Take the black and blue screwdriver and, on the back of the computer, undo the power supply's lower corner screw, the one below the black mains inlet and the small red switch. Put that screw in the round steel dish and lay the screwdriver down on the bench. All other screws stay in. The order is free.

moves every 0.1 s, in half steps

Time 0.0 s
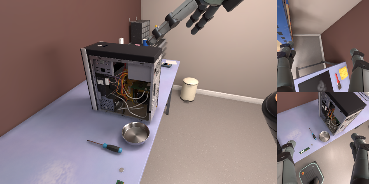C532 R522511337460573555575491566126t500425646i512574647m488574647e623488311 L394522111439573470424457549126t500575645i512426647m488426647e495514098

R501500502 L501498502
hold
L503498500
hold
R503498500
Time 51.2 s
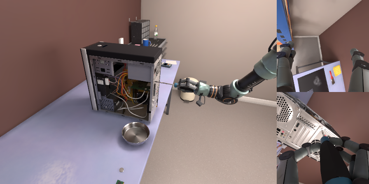C532 R549584406405496532482424437010t500489628i512521630m488511627e609519344 L395486112439573470424457549126t500575645i512426647m488426647e495478098

R493498501
R491498502
R493498501
hold
hold
hold
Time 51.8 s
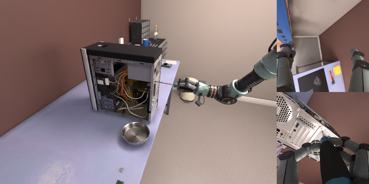C532 R549584406405496532482424437010t500489628i512521630m488511627e609520344 L395486111439573470424457549126t500575645i512426647m488426647e495478098

R494498500545500485500
R494498500588502470500
R494500500604504464500
R494500500609504463500
R493498501606504463500
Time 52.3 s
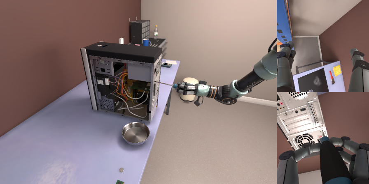C532 R548584406405496532469489406010t500489628i512521630m488511627e609520344 L395486111439573470424457549126t500575645i512426647m488426647e495478098

R493498501609504463500
R494500502609502463500
R494500502607504465500
R494498502607504465500
R494498502609504463500
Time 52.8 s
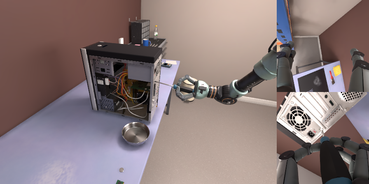C532 R548585406405497531480581445010t500489628i512521630m488511627e609520344 L395486111439573470424457549126t500575645i512426647m488426647e495478098

R494498502607504465500
R494498502607504465500
R494498502607504465500
R494496502607504465500
R494496502609504463500
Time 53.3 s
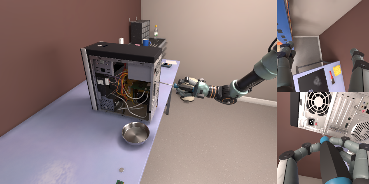C532 R549585406405498532511591539010t500489628i512521630m488511627e609520344 L395486111439573470424457549126t500575645i512426647m488426647e495478098

R494496502610504462500
R494496502610502465500
R494496502609502463500
R493494501607504465500
R493494501609504463500
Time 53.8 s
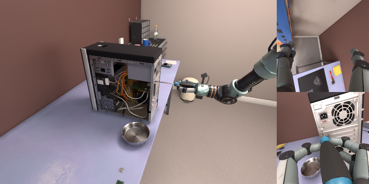C532 R549584407406498533533508594010t500489628i512521630m488511627e609519344 L395486112439573470424457549126t500575645i512426647m488426647e495478098

R493496501607502465500
R493496501609502463500
R492496499609504463500
R492494499609504463500
R492496499606502463500
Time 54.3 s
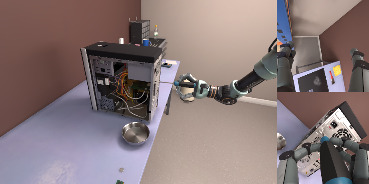C532 R549584407406496534522417552010t500489628i512521630m488511627e609519344 L395486111439573470424457549126t500575645i512426647m488426647e495478098

R492496499606502463500
R492496499607502465500
R492496499575502474500
R493498501535500488500
R493498501
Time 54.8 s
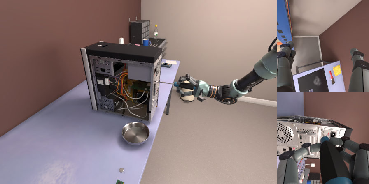C532 R549584406405496532498402482010t500489628i512521630m488511627e609520344 L395486111439573470424457549126t500575645i512426647m488426647e495478098

hold
hold
R497496500
R506496498
R509496498470498511500
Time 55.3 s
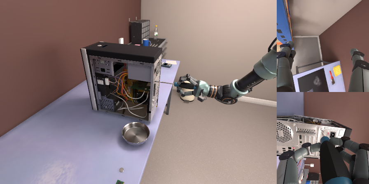C532 R549584406405496532499401484010t500489628i512521630m488511627e609520344 L395486112439573470424457549126t500575645i512426647m488426647e495478098

R507498499426498525500
R504498499401498533500
R504498499393496535500
R503500500391496537500
R500500500391498537500
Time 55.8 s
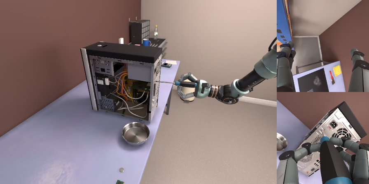C532 R550584406406497533527433569010t500489628i512521630m488511627e609519344 L395486112439573470424457549126t500575645i512426647m488426647e495478098

R500500500394498537500
R502500499396496536500
R502500499394496537500
R502498499396498536500
R502500499391498537500
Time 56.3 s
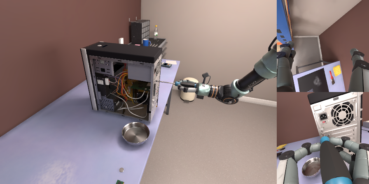C532 R550584406406498533531531590010t500489628i512521630m488511627e609519344 L395486112439573470424457549126t500575645i512426647m488426647e495478098

R500500497394496537500
R502500496396496536500
R500498497396496536500
R500498497393498535500
R500498497391498537500
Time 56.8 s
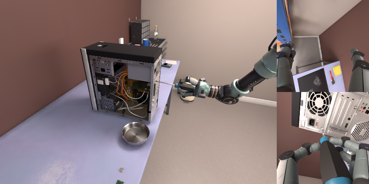C532 R550584406405498533505598521010t500489628i512521630m488511627e609518344 L395486112439573470424457549126t500575645i512426647m488426647e495478098

R500498497394496537500
R502498499394496537500
R502498499393496535500
R500496497393498535500
R500496497393498535500
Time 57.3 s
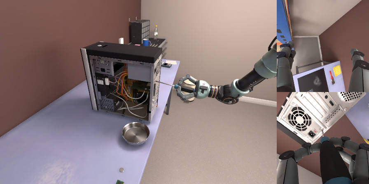C532 R549584405405498532475566430010t500489628i512521630m488511627e609518344 L395486112439573470424457549126t500575645i512426647m488426647e495478098

R502496499394496537500
R504496499394496537500
R502498499394498537500
R502498499396498536500
R502496499391496537500
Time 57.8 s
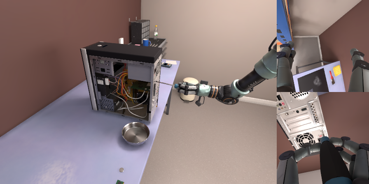C532 R550584405405497532471468410010t500489628i512521630m488511627e610519344 L395486112439573470424457549126t500575645i512426647m488426647e495478098

R501496502391496537500
R501498502413498531500
R502498499458498516500
hold
R502498499499500498500
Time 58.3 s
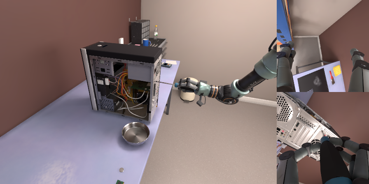C532 R550583406405496532482425437010t500489628i512521630m488511627e610519344 L395486112439573470424457549126t500575645i512426647m488426647e495478098

hold
R500498500500500500500
hold
hold
R499500498
R496500498
